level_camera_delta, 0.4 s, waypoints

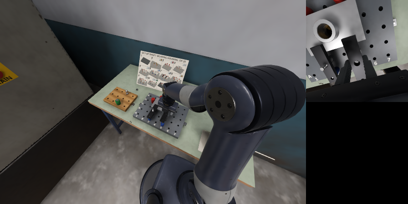R 87 580 353, 0 100 0, 88 0 -47, 30. Base. Head 28 52. Camera 698, 0 79 61, 100 0 0

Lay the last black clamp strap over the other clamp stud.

R501503500501499500470 B500500500 E499500
